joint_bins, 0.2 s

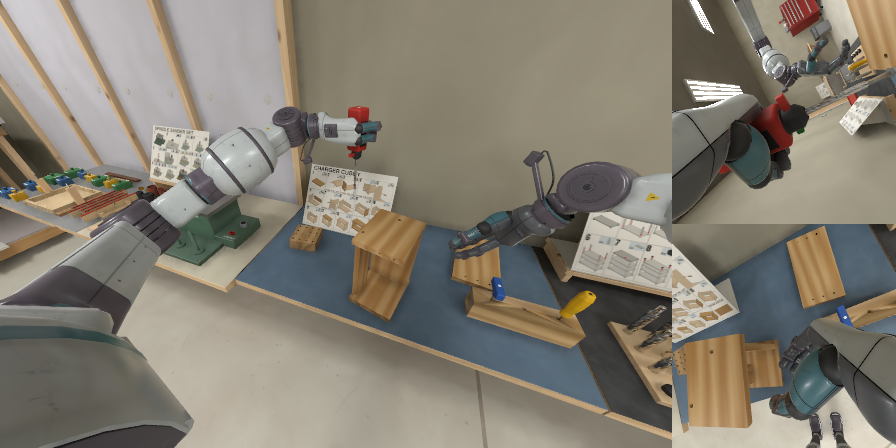R joints 128 39 -110 100 -66 53 -88, 706 17 1081, -41 73 -55, 66 -18 -73, 46, tips 22 25 154, 30 91 155, 5 91 155. L joints 76 60 -34 91 -31 50 31, 822 306 1290, 87 -50 -1, 49 86 -15, 0, tips 13 -57 141, 27 -38 131, 8 -44 97. Torso joints 474. Base. Head 33 36. Camera 193 47 1450, 68 44 -59, 54 -84 0

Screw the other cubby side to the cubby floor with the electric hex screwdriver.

125 130 127 129 141 122 142 99 128 128 128 128 128 128 128 128 128 128 128 128 128 128 128 128 0 128 128 128 128 128 128 128 128 128 127 128 128 128 128 128
